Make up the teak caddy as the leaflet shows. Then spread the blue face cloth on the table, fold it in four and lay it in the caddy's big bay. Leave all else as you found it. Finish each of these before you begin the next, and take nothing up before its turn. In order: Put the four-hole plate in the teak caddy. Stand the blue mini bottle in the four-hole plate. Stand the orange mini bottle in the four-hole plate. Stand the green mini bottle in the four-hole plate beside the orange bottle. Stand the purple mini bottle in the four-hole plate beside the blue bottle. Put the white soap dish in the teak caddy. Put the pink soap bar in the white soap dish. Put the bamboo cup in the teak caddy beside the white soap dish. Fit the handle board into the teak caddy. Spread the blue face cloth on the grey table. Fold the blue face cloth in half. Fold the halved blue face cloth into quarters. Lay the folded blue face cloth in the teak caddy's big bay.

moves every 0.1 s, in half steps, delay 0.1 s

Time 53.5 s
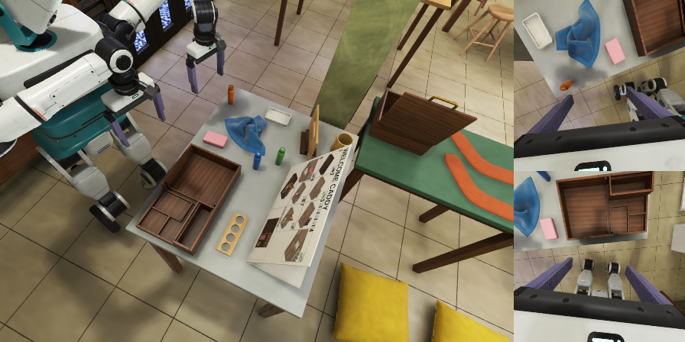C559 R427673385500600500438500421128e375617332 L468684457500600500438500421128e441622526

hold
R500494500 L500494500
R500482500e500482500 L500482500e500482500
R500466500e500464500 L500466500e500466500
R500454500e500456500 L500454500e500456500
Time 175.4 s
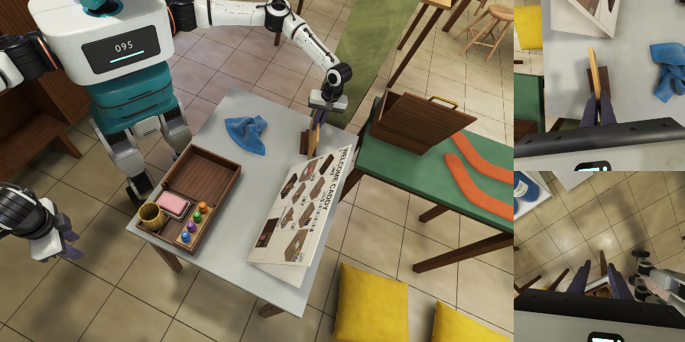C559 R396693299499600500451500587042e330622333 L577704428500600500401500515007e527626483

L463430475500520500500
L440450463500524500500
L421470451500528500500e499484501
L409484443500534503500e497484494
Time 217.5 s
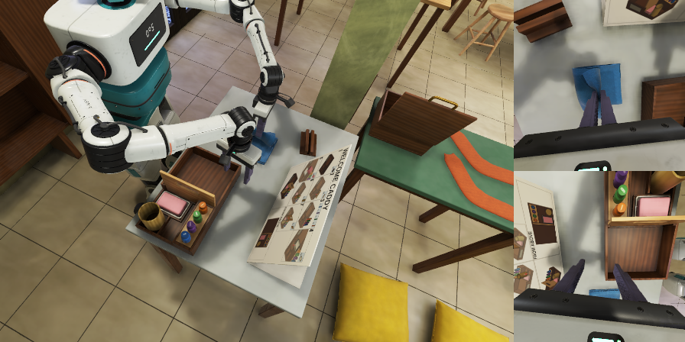C559 R500699365500600500417500556070e436617330 L521716421496599490464490407007e497632495

L492546477
L496532490
L499516496
hold
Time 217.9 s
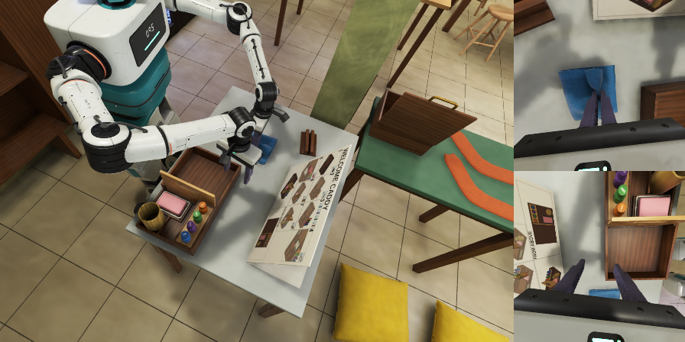C559 R500699365500600500417500556070e436617330 L518726415496599490464489407007e495639489

hold
R500500500500500500515 L500500500500500500540
L500500500500500500540
L500500500500500500540
L500500500500500500540
L500500500500500500540
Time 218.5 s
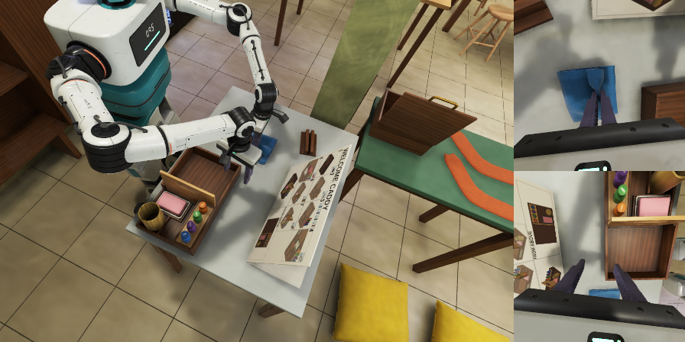C559 R500699365500600500417500556083e436617330 L518726415496599490464489407015e495639489

L500500500500500500534
hold
hold
L499500499
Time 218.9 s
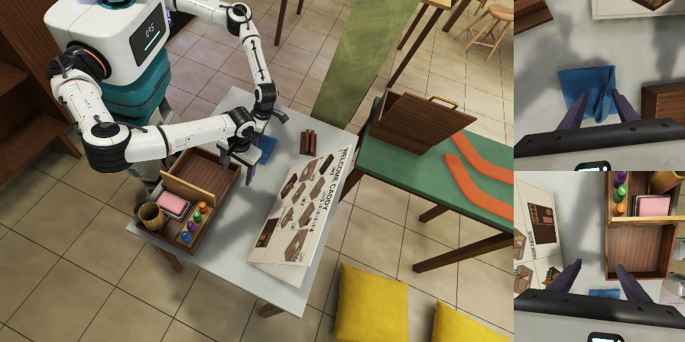C559 R500699365500600500417500556085e436617330 L518726415496599490463489408060e495639489

L493498487
L488496473
L484494460e489494464
L483488456
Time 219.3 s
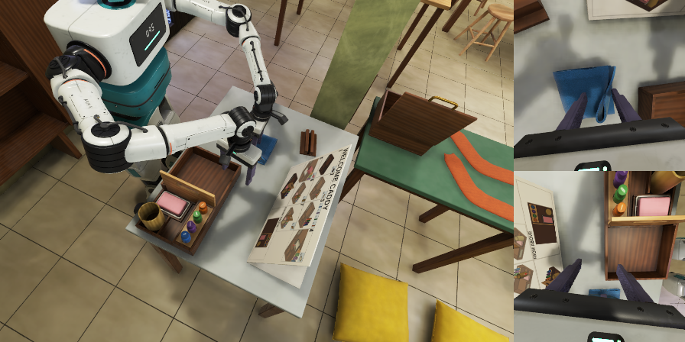C559 R500699365500600500417500556085e436617330 L517726411496599490464489407060e493639484

L486472461
L488458470
L495454483
L499454499500498500500
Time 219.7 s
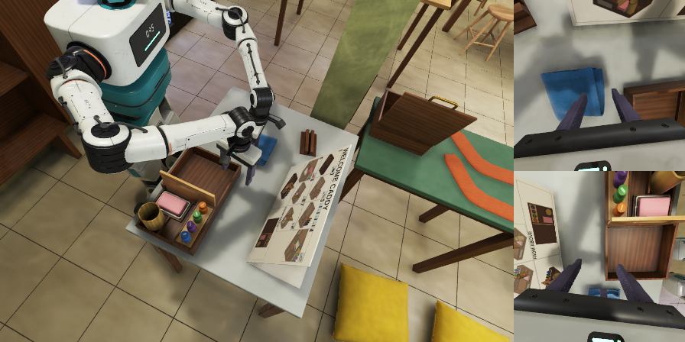C559 R500699365500600500417500556085e436617330 L514719403496599490463489408060e492635479

L504446519501494501500
R500502503 L509440539503492500500e513456540
R504508519500498500500 L513452567503492500500e519458562
R508516541499496499500 L519470591503490500500e520466586
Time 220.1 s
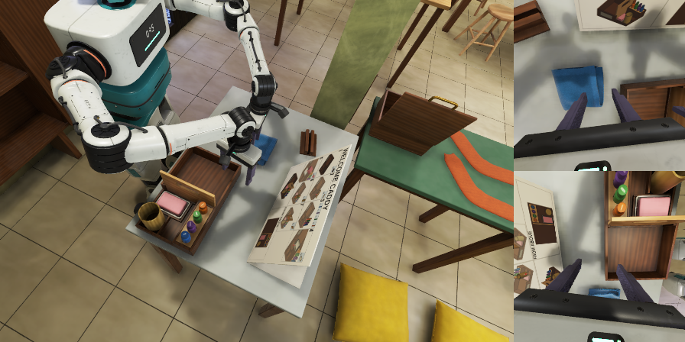C559 R500700365500600500417500555085e437617330 L515707409497600491468491406060e495627488

R516524570497494497500e538496532 L522484608504486499500
R521532596496490496500 L521490614504484499500
R522540608497486494500 L523492615506484500500
R524544614497484494500 L524492617507484502500
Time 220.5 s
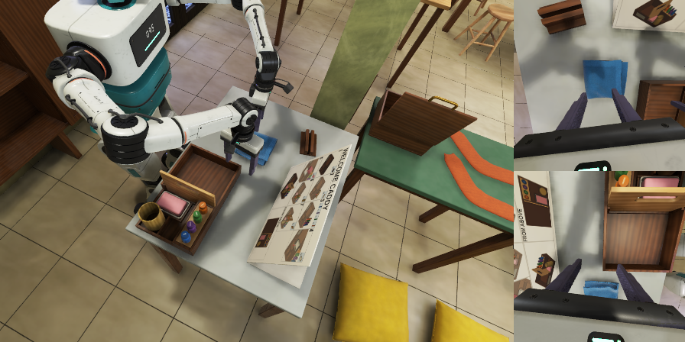C559 R504706383503600498413503550085e448618341 L520703433499600493478493403060e497622510

R526542616497486491500 L523490615506484500500
R523540613497486491500 L521490617506484500500e483484590
R521536598499488493500 L521492614506484500500
R518530581499492496500 L522492608506486500500
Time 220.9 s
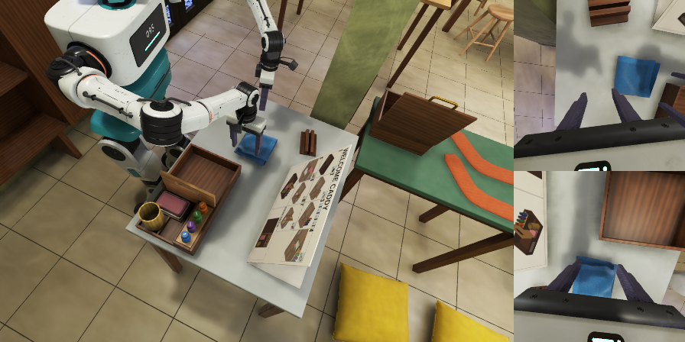C559 R509715408508600496409509540085e460623357 L525701459500600497490497401060e494620530

R513522558500494497500 L519492594506490500500
R509514539 L516492578503494500500
R504506519 L509496554503496500500
L507498534
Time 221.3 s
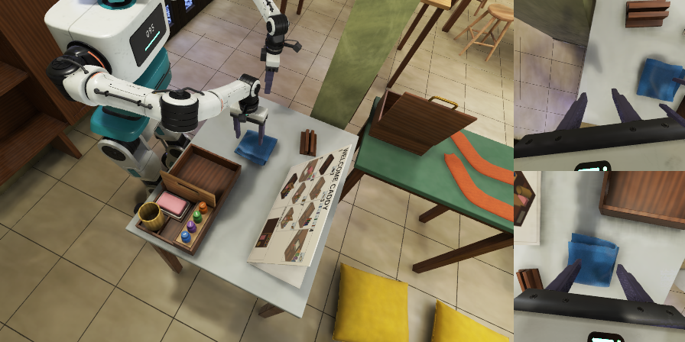C559 R512719419509599496407510537085e464626365 L529700478500600499497499400060e489620542

L504500516
L501500504
hold
hold
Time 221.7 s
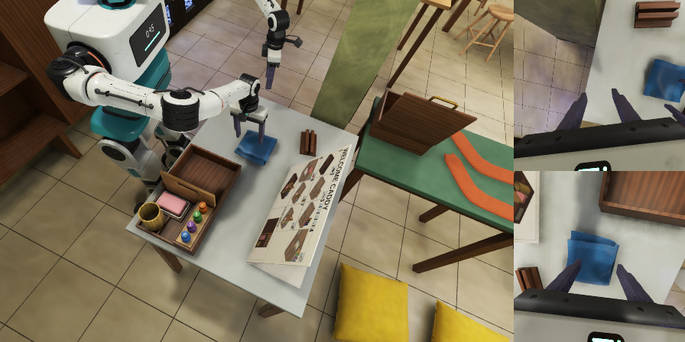C559 R512719419510599496408510537085e464626365 L529699481500600500498500400060e489620543

hold
R500518503
R498538504
R498546504 L500500500
R499544501e504518510
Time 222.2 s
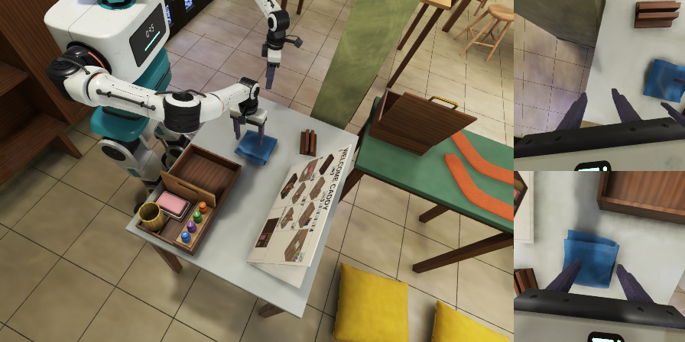C559 R512726420509599496407510537085e465630367 L529699481500600500498500400060e489620543

R500536500
R500524500
R499514501500498500500
hold
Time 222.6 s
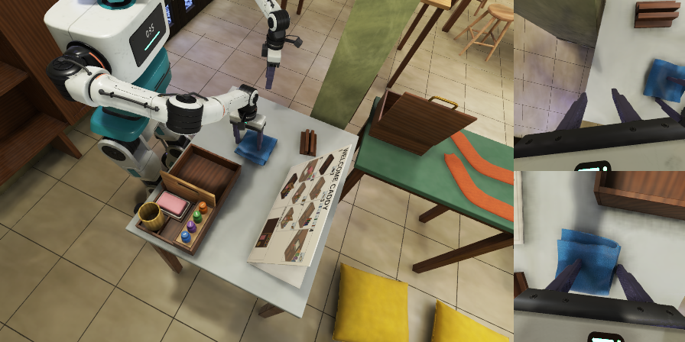C559 R512731420510599496408511537085e465632368 L529699481500600500498500400060e489620543

hold
R500502500501500501490
R500502500501500501490
R500502500500500500490
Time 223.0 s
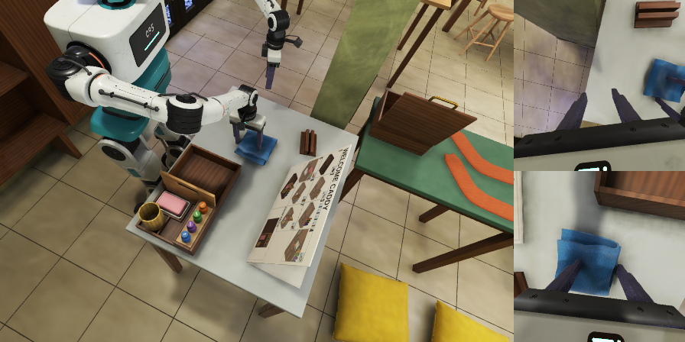C559 R512731420510599496407511536085e465632368 L529699481500600500498500400060e489620543

hold
R499504501501500501490
R496504501501500501490
R496504501500498503490
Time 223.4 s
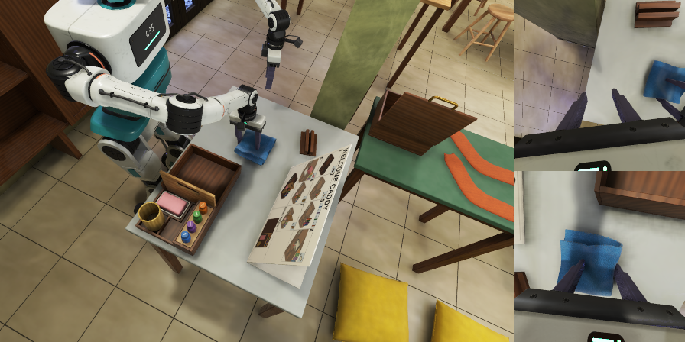C559 R512731420511599496408512537066e465632368 L529699481500600500498500400060e489620543

R497504500500498503490
R497504500500500503490
R496504501501500501490
R496504501501500501490
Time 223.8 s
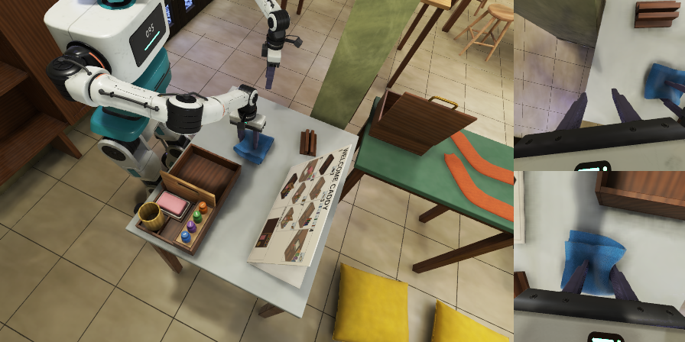C559 R512731420511599496408512536046e465632368 L529699481500600500498500400060e489620543

R496504501500500503490
R496506501500500503490
R497506500501500501490
R497506500501500501490
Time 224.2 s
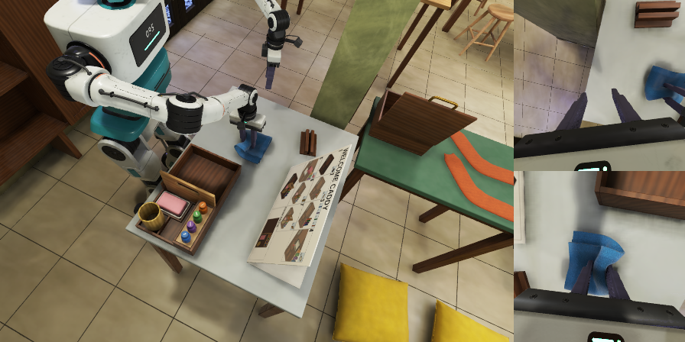C559 R512731420511599496408512536028e465632368 L529699481500600500498500400060e489620543

R496506501500500503490
R496508501500500503490
R496508501500498503490
R494508500500498503491
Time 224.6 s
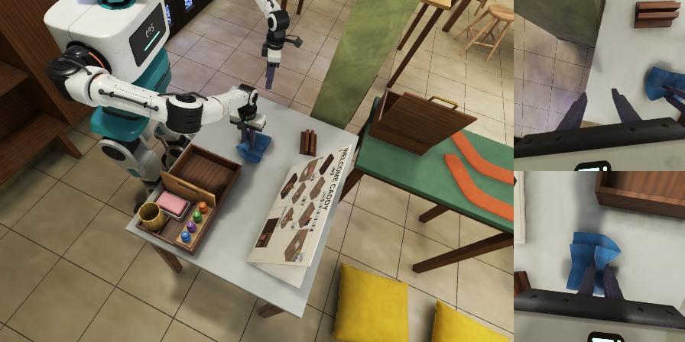C559 R512731420511599496408512536016e465632368 L529699481500600500498500400060e489620543

R494510500500500503492
R496510501501500501493
R494510500501500501493
R494510500500500503493
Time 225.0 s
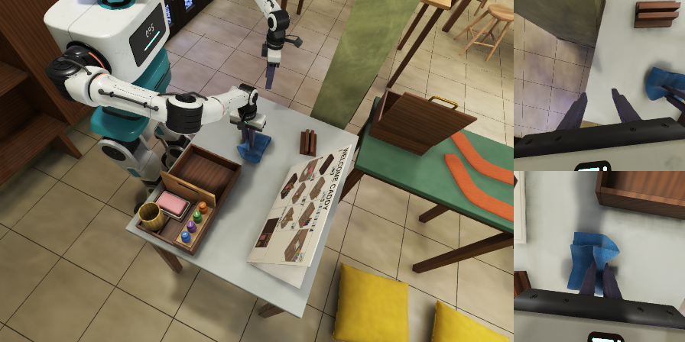C559 R512731420511599496408512537014e465632368 L529699481500600500498500400060e489620543

hold
hold
hold
R493490501505498514500
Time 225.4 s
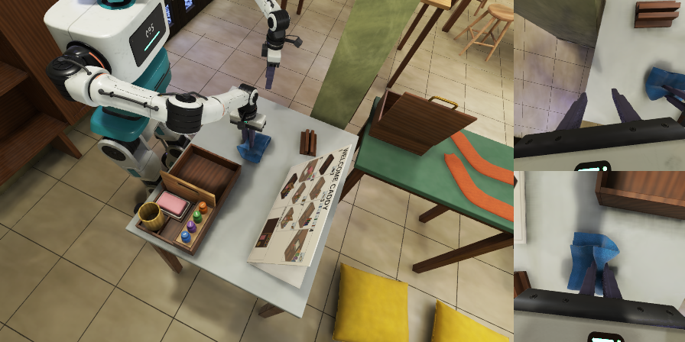C559 R512731420511599496408512537014e465632368 L529699481500600500498500400060e489620543

R487468501508498523500
R489438497507500516500
R493412493
R488402484
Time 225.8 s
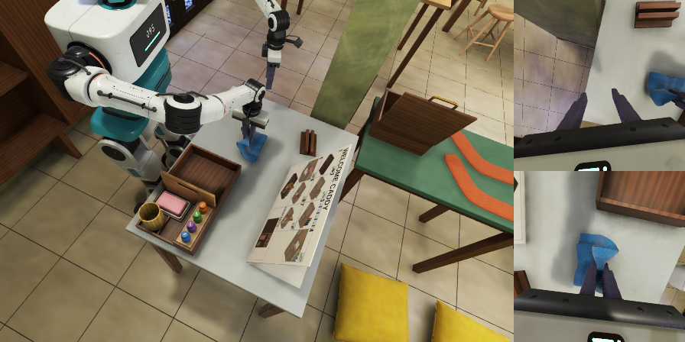C559 R510718419501600500407501536013e464627365 L529699481500600500498500400060e489620543

R482404475500502503500
R476408462
R469416452
R461432438500502500500e455456440
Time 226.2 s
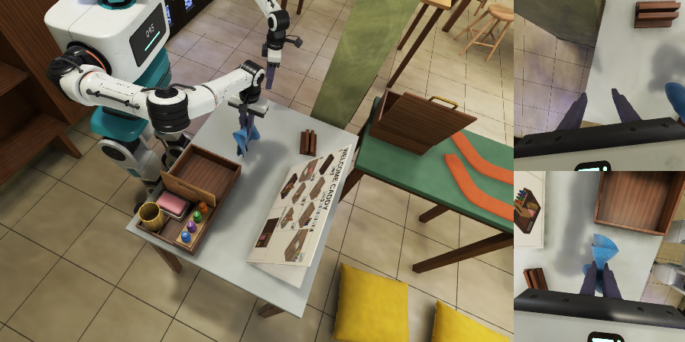C559 R505697411501600500407501537013e457616355 L529699481500600500498500400060e489620543

R454448428e446464433
R449466419500502503500
R445482415
R444498413500504503500
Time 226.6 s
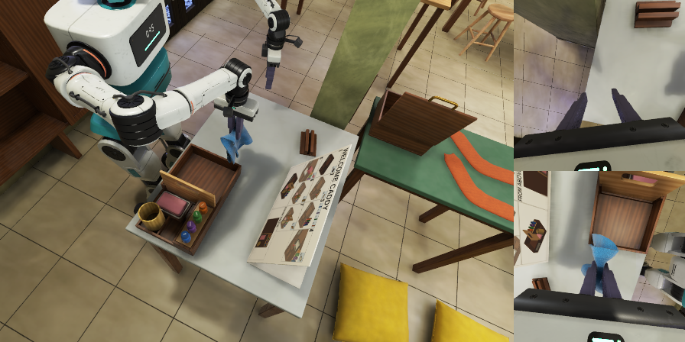C559 R494689394501600500408501538013e444611339 L529699481500600500498500400060e489620543

R445510415
R449528419
R454546428499502501500e438520454
R466560449
